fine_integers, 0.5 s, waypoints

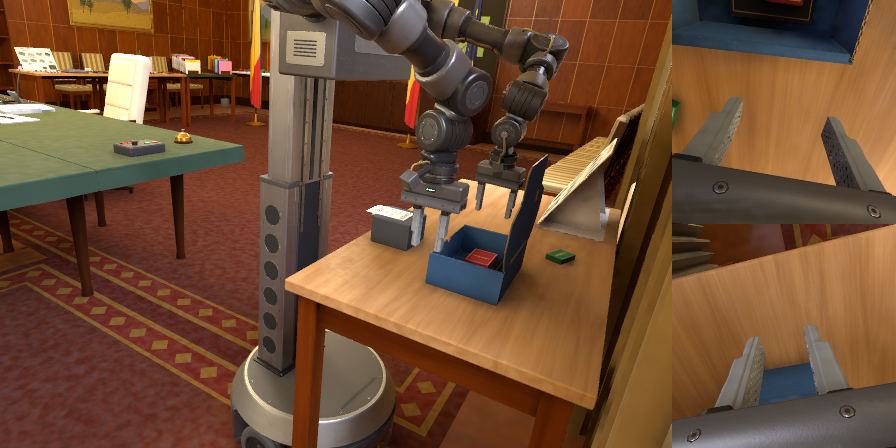R 450 -263 153, 0 0 -100, -100 -10 0, 35. L 436 154 121, -2 9 -100, -100 3 3, 69. Base. Camera 781 -1012 469, -55 76 -35, 79 61 7
44966,-26266,15263,-23295,21076,-64,3522,43551,15387,12059,-21575,22212,1208,6870,0,0,0

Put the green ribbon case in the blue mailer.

44968,-26321,15248,-23290,21072,-67,3522,42830,30868,11873,-19297,23396,2884,6870,-7,0,0
